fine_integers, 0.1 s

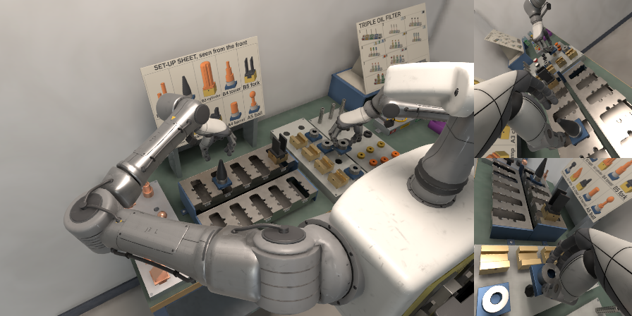R 516 -380 121, 0 0 -100, 64 77 0, 31, tips 15 27 134, 27 75 135, 6 74 135, -11 44 63. L 598 89 228, 1 0 -100, 3 100 0, 51, tips 13 -17 134, 26 -84 135, 7 -84 135, -11 -43 71. Base. Camera -81 415 975, 61 -35 -71, -50 -86 0
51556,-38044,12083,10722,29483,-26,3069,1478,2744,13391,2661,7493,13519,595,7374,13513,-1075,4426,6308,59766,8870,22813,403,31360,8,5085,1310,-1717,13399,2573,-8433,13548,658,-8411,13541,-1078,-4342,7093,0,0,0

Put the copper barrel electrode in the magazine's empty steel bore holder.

51083,-33927,15081,10723,29517,-20,1597,1730,5762,12313,2390,5886,13030,574,5836,12928,-1073,4472,6110,57369,12331,22143,1639,31406,-48,5113,1293,-1729,13398,2571,-8438,13545,655,-8459,13537,-1076,-4342,7104,-11,-11,-6
